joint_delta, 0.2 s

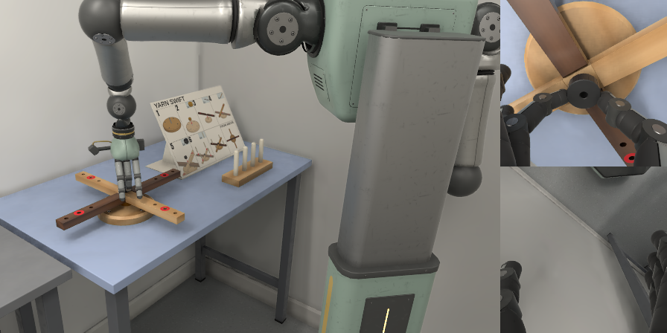R joints -15 2 -2 123 6 -108 -93, 366 -237 905, 1 0 -100, 0 100 0, 126, tips 0 -75 145, 23 74 147, 0 74 147, -23 74 147. L joints 5 93 -40 97 -54 -1 -74, 327 586 921, 0 -1 -100, 98 19 0, 26, tips 0 22 144, 23 -78 145, 0 -21 146, -23 -82 144. Torso joints 884. Base. Camera -853 467 1477, 90 -19 -39, -18 -98 5

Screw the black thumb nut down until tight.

R500501499500500500502500 L499500500494499500493485t500486495i500500500m500522491r500500500 B500500500
